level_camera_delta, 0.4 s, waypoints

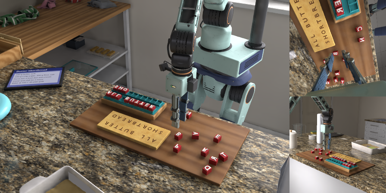R 104 697 920, 0 100 1, 57 0 82, 34. Base. Camera 785, -1 55 83, 100 2 0

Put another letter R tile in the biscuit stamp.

R568519417499502499500 B500500500
